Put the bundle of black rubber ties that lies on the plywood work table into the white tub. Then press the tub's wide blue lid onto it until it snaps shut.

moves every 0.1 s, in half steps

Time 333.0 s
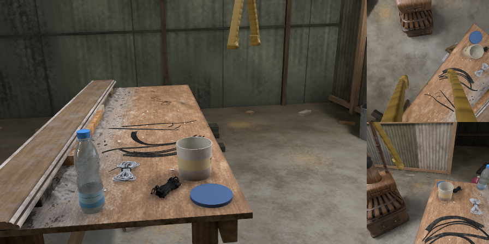C517 R554524572500600500434500425140

hold
R493504489500502500500
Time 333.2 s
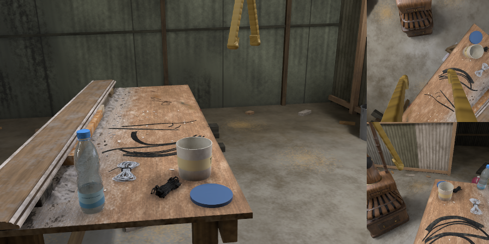C517 R554524572500600500434500425140

R483512475500506500500
R470522456500512500500
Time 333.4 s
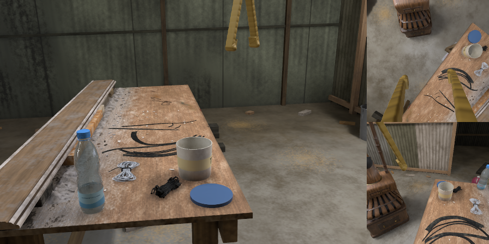C517 R552526569500600500433500426140

R459532440500518500460
R449536431500522500460
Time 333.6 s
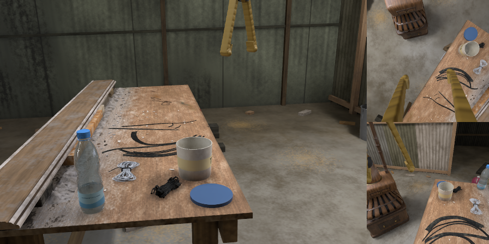C517 R547530561501600501426501433132

R447538425499526502460
R447540425499528502460
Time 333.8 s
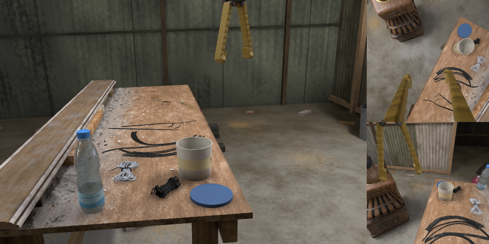C517 R541535552500600501419501441115

R447542425497530501460
R446540423497530501460
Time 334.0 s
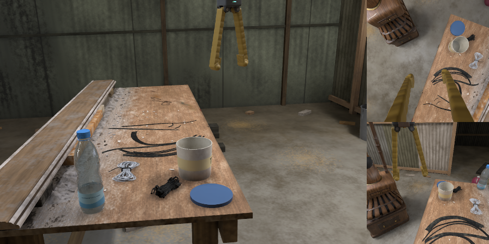C517 R535539544501600501413501451097

R446538423499530502461
R447540425499532502500
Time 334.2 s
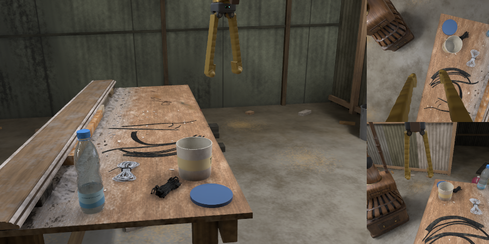C517 R530543537501600501409501458083

R447542425497534503500
R447540424497534503500
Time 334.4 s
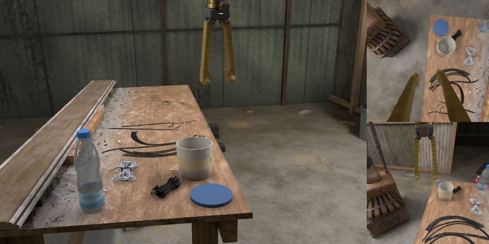C517 R523548526500600501403501474062

R446540423497534501500
R445540425497534501500
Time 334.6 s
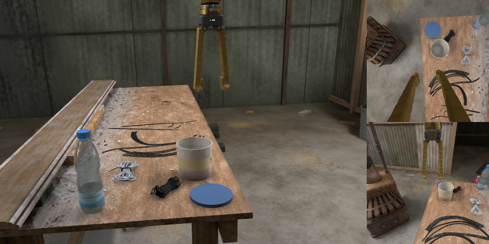C517 R517553518501600501401501487062

R447538425499534502500
R447540425499534502500
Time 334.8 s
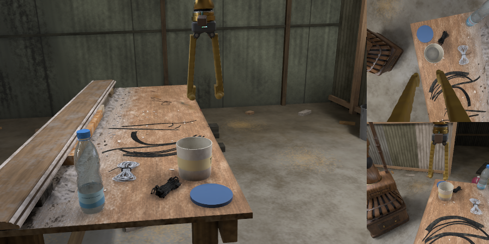C517 R511557509501600501400501500062

R446540423497534501500
R446540423497534503500
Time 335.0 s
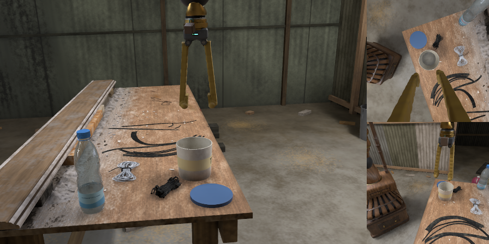C517 R505562500501600501401501514062

R447538425499532504500
R447540425499530502500
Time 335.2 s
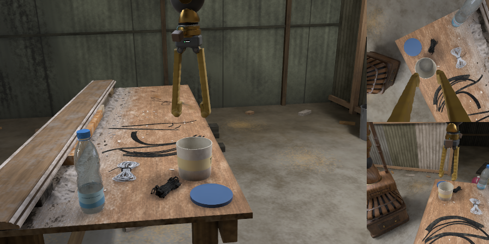C517 R499567492501600501403500526062

R447542425497530501500
R449546426497530501500
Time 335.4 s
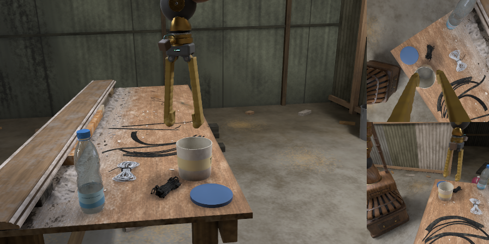C517 R493571484501600501407501537062

R449550431499528502500
R454560434499524502500
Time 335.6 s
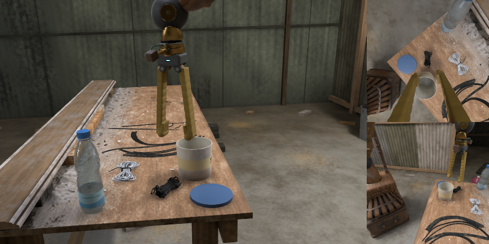C517 R488578476501600501412500547062

R458568442497522503500
R465576453497518503500
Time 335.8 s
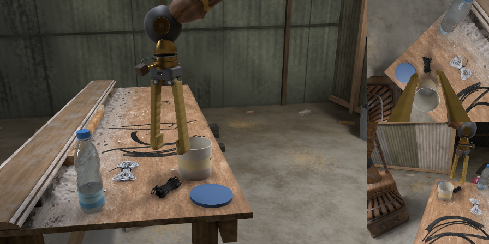C517 R483586470501600500416500554062

R474582464499510502500
R485574476499504502500
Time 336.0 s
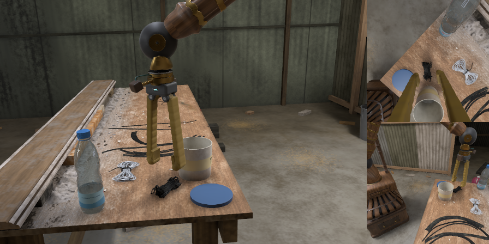C517 R481595466501600501417500556062

R495554490
R499532497
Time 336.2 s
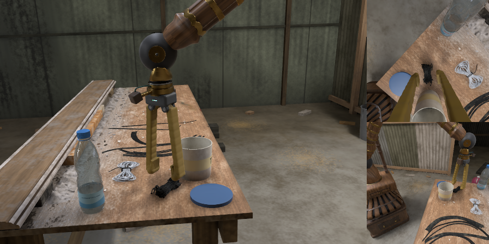C517 R481600465500600500417500556062

R500510500
hold
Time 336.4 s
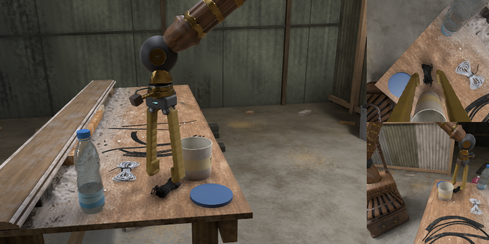C517 R481601465500600500417500556062

hold
hold
hold
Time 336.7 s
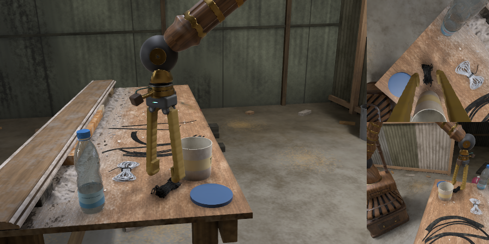C517 R481601465500600500417500556062

R502512501500504500500
R504524501500508500500
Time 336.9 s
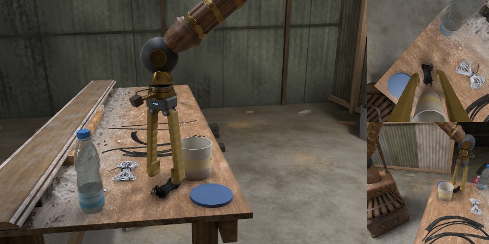C517 R481603465500600500419500558062

R505534504500510500500
R505538504500510500460
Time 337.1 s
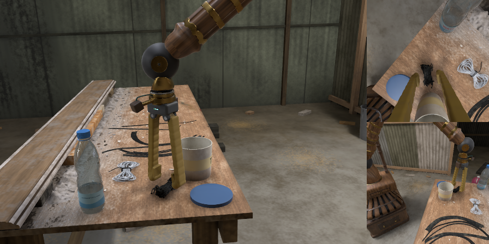C517 R481607466500600500421500561062

R502532501500506500460
R501520498500502500460
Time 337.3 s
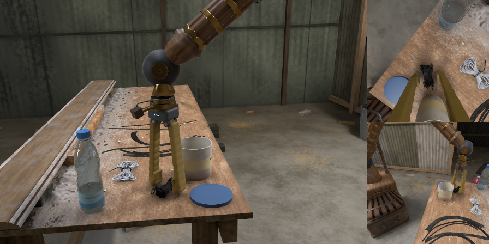C517 R481610466500600500422500563062

R500510500
R500502500500500500460
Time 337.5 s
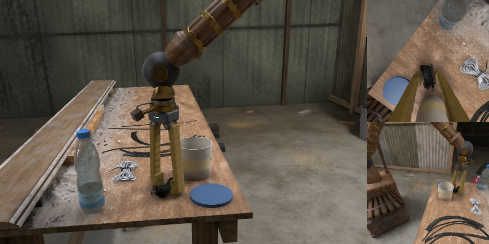C517 R482611466500600500422500563048

R500498500500500500460
R500498500500500500460
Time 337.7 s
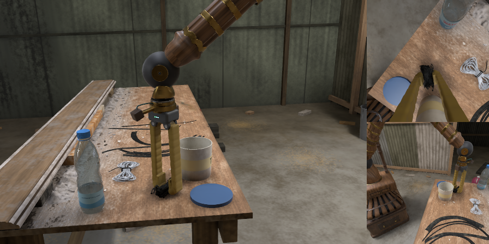C517 R482611466500600500422500563030

R500500500500500500465
hold
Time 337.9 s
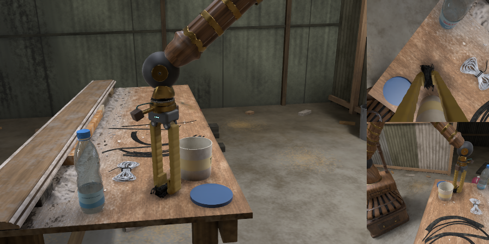C517 R481611466500600500422500563024

hold
hold
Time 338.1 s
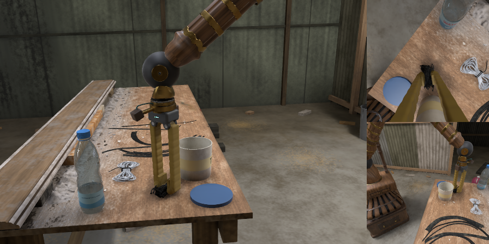C517 R481611466500600500422500563022

hold
hold
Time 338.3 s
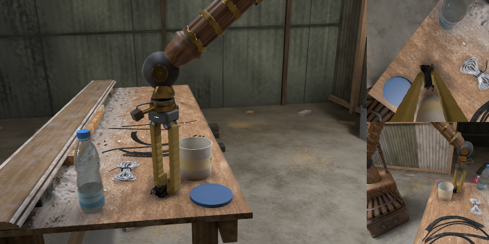C517 R481611466500600500422500563021

R500482500
R500460500
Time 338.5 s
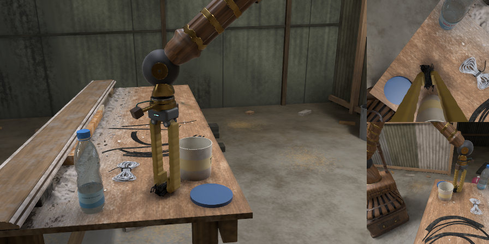C517 R481608466500600500422500563021

R500438500
R502422501
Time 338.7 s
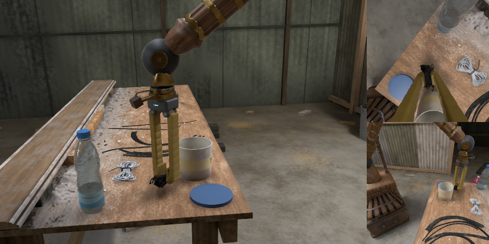C517 R481601466500600500422500563021

R504412506
R511410512
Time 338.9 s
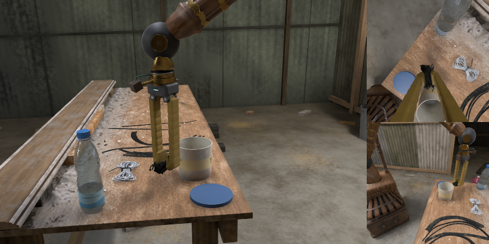C517 R482591466500600500422500563021

R525418527
R538432544
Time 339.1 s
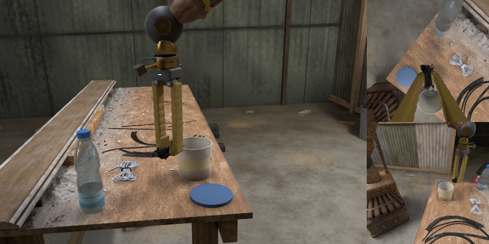C517 R485582470500600500422500563021

R549460556
R556486565
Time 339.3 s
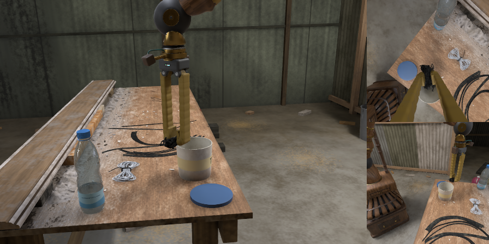C517 R491579477499600500422500563021

R558504566
R554512560
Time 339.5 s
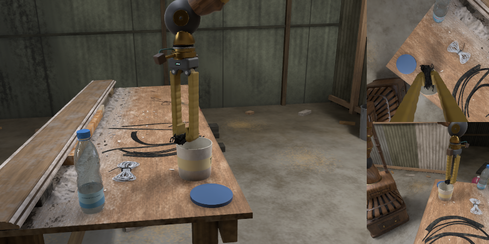C517 R496579483499600499422500563021

R540510545
R525508532
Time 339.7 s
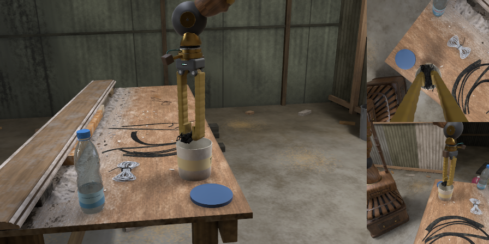C517 R501581489500600499422500563021

R514504515
hold
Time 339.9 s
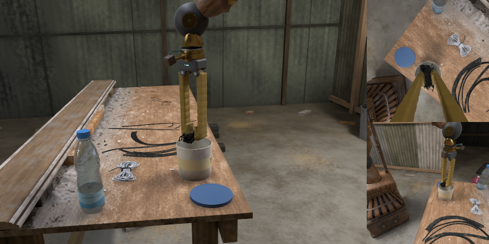C517 R502581490500600500422500563021

R500498500
hold
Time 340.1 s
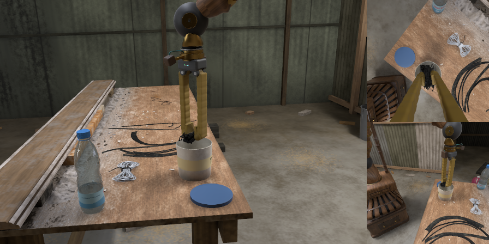C517 R502581490500600500422500563021

R500502500
R500514500
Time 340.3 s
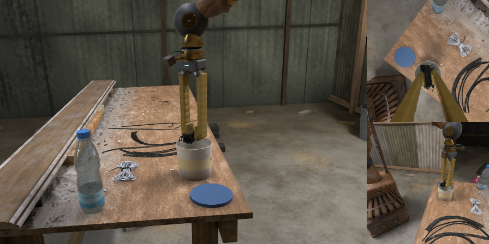C517 R502582490500600500422500563021

R500530500
R500550500
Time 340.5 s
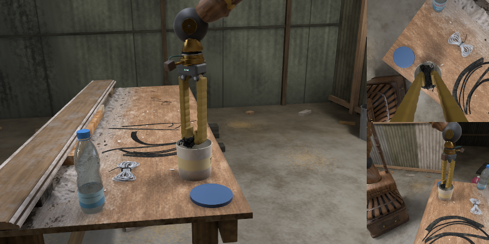C517 R502586490500600500422500563021

R500564500
R500570500
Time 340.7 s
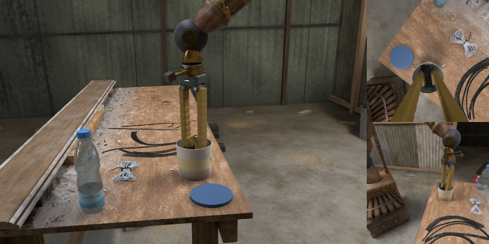C517 R502594490500600500422500563021

R500568500
R500564500
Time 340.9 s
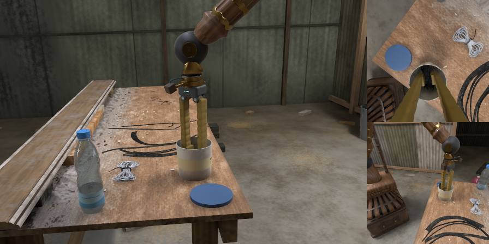C517 R502602490501600500422500563021

R500554500499500502514
R500540500
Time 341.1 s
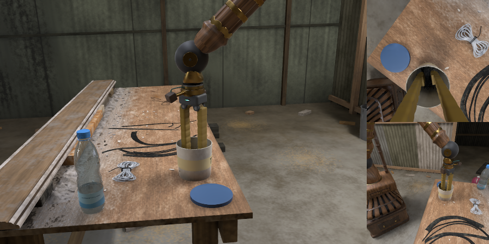C517 R502607490500600500422500563022

R500526500
R500512500
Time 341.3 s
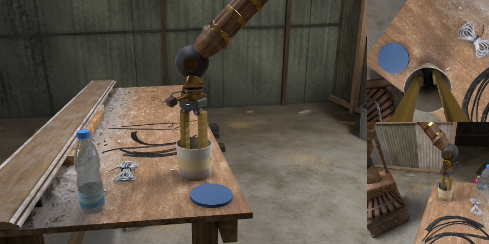C517 R502610490500600500422500563035

hold
hold
